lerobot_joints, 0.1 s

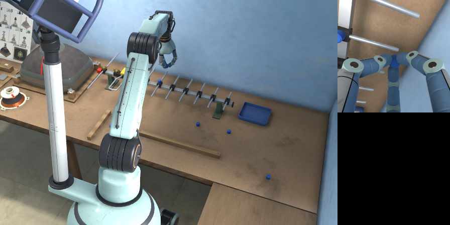R joints -11 36 60 -4 67 20, 625 109 855, 9 -1 -100, 99 -13 9, 10, tips 0 -12 146, 12 6 146, -13 7 146. Torso joints 110. Base. Camera -751 -471 1915, 68 28 -68, 38 -92 0
{"j1.pos": -10.8, "j2.pos": 36.1, "j3.pos": 59.8, "j4.pos": -4.2, "j5.pos": 67.2, "j6.pos": 19.7, "grip.pos": 7, "thumb_x.pos": 0.0, "thumb_y.pos": -11.7, "thumb_z.pos": 145.8, "index_x.pos": 12.1, "index_y.pos": 6.4, "index_z.pos": 146.4, "middle_x.pos": -12.5, "middle_y.pos": 6.6, "middle_z.pos": 146.0, "t1.pos": 110.3, "forward.pos": 0.0, "left.pos": 0.0, "turn_left.pos": 0.0}

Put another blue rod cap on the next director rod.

{"j1.pos": -8.3, "j2.pos": 27.6, "j3.pos": 74.9, "j4.pos": -3.6, "j5.pos": 60.4, "j6.pos": 16.9, "grip.pos": 0, "thumb_x.pos": 0.0, "thumb_y.pos": -2.4, "thumb_z.pos": 141.5, "index_x.pos": -1.1, "index_y.pos": -0.7, "index_z.pos": 138.8, "middle_x.pos": 0.7, "middle_y.pos": -0.5, "middle_z.pos": 138.5, "t1.pos": 110.3, "forward.pos": -0.1, "left.pos": -0.1, "turn_left.pos": 0.0}
